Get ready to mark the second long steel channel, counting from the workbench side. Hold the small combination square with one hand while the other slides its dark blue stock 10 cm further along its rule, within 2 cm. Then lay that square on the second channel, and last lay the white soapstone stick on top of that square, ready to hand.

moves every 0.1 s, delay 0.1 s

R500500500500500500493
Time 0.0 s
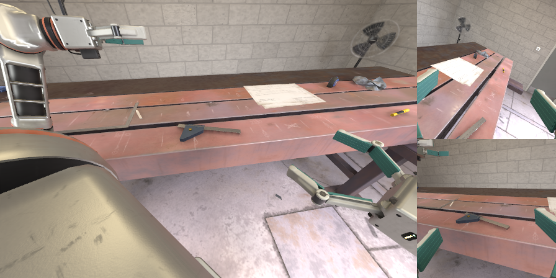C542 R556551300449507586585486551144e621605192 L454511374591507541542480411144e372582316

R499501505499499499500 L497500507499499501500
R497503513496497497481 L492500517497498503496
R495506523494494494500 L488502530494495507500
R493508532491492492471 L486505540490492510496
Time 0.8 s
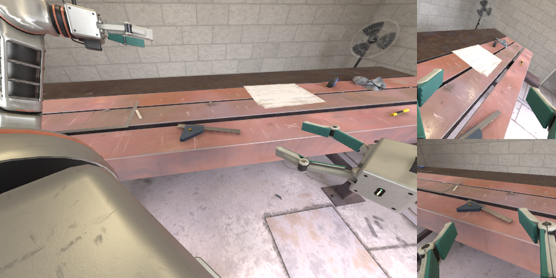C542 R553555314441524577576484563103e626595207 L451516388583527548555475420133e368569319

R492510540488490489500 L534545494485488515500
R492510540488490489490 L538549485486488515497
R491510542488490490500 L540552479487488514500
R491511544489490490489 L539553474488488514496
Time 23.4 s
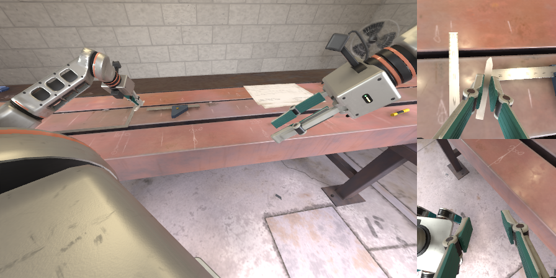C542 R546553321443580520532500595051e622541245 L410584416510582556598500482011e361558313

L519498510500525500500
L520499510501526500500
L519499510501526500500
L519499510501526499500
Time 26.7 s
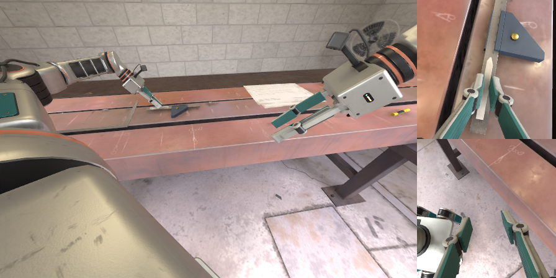C542 R546553321443580520532500595051e622541245 L430593426556582509515500401011e380534337

hold
hold
hold
L498493499
L495482498
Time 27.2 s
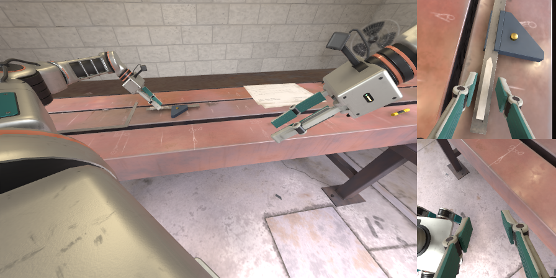C542 R546553321443580520532500595051e622541245 L430593426556582508514500401034e380533338

L492466494500500500511
L491453487
L493447477499500500533
L496447466
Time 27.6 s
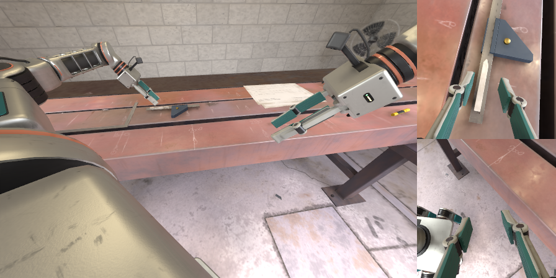C542 R546553321443580520532500595051e622541245 L428582424556582509515501401054e378533336

L499449459499500500523
L502452455
L503457458500500500520
L503464464e490515489
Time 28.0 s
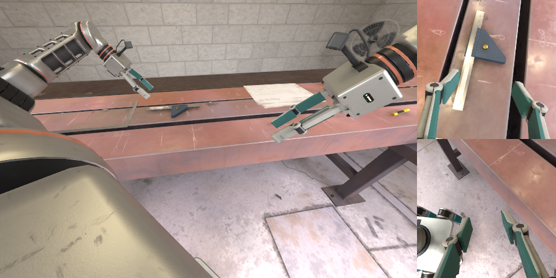C542 R546553321443580519532500595051e622541245 L427565410556582509515501401100e370540328

L501475474e494508494
L501485485e497501497
Le499499500
hold
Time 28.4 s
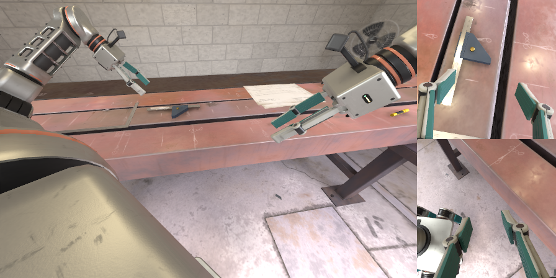C542 R546553321443580520532500595051e623541245 L428559404556582510515501401101e369543326

L500500499
hold
hold
hold
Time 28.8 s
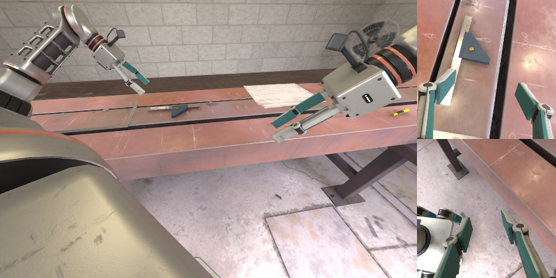C542 R546553321443580520532500595051e623541245 L428558404556582509515500401101e368543326

hold
hold
hold
hold
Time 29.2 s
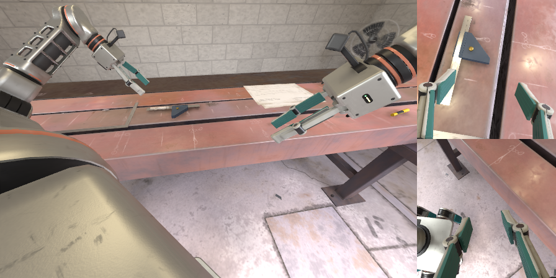C542 R546553321443580520532500595051e623541245 L428559403556582509515500401101e368543326

hold
hold
hold
hold
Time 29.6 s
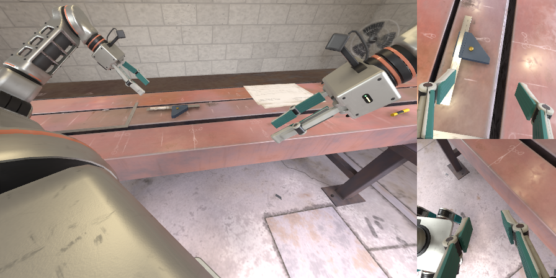C542 R546553321443580520532500595051e622541245 L428559403556582509515500401101e368543326

done
